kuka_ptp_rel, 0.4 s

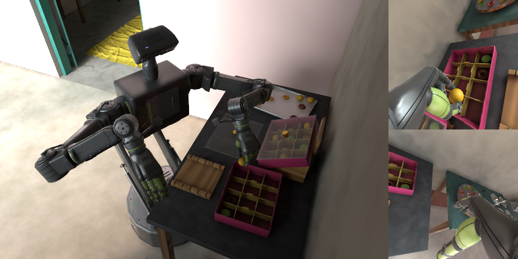R joints 98 63 -63 123 -100 97 -124, 424 -251 238, 0 0 -100, 100 0 0, 96, tips 15 -12 123, 21 106 124, 4 106 125, -13 107 122, -28 104 102. L joints 80 42 -65 116 61 -88 54, 483 116 139, 0 -1 -100, -97 26 0, 16, tips 15 -25 124, 15 -69 125, 7 -44 67, -10 -41 59, -22 -41 53. Torso joints 329. Base. Camera 985 -504 1053, -58 44 -69, 61 79 -2

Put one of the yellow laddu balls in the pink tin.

R: PTP_REL {A1 0.09, A2 -0.01, A3 0.04, A4 0.03, A5 0.08, A6 0.09, A7 0.03}
L: PTP_REL {A1 -3.43, A2 -6.74, A3 -4.19, A4 -4.23, A5 -7.42, A6 2.50, A7 2.83}
L: GRIP(1.6)
